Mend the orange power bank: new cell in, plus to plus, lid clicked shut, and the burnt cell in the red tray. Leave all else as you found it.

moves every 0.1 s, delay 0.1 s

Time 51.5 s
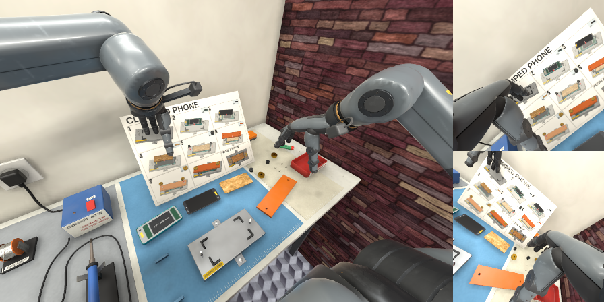C539 R546574336500600500452500588096t517487622i529606624m506607625r482607621e617569266 L456566342500600500548500412096t517513622i529394623m506393625r482393621e404513257 E471539

hold
Lm500502500
Lm500519499r501511502
Lm500544486r504542495
Li500501500m500556464r505563468
Lm500543457r504553450
Lm500520468r501526455
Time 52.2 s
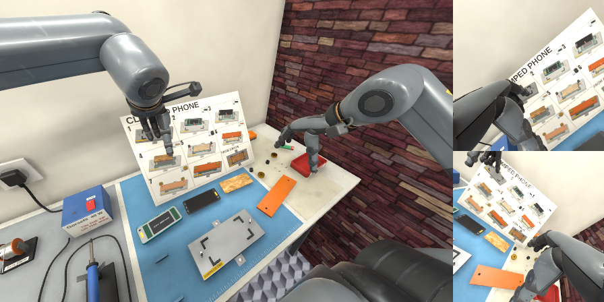C539 R546574336500600500452500588096t517487622i529606624m506607625r482607621e617569266 L456566342500600500548500412076t517513622i529395624m506445602r487447605e404513257 E471539

hold
Lm500502493r500501493
Lm500500495r500500495
Rm500498500 Lr500499496
Rm500481499r501490501
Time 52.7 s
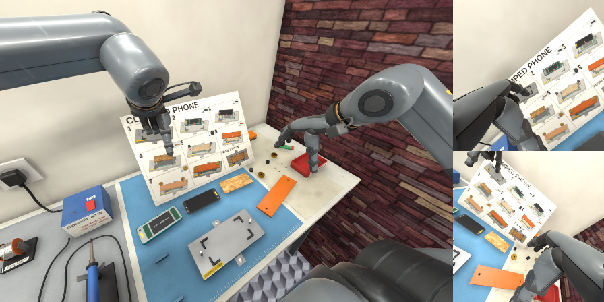C539 R546574336500600500452500588096t517487622i529606624m506607625r482607621e617569266 L456566342500600500548500412071t517513622i529395624m506456576r487461569e404513257 E471539

Rm500456486r504458495
Ri500499500m500444464r505437468
Rm500457457r504447448
Rm500480468r501475453
hold
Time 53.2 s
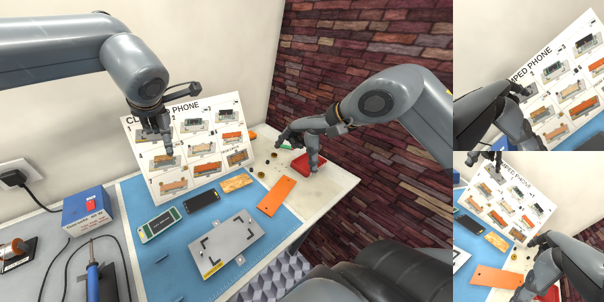C539 R546574336500600500452500588072t517487622i529605624m506546587r487541582e617569266 L456566342500600500548500412071t517513622i529395624m506456575r487460567e404513257 E471539

Rm500498493r500500492
Rm500500495r500500497
R500498500 L500498500
R500494500e500495500 L500494500e500495500
R500489500e500489499 L500489500e500489500
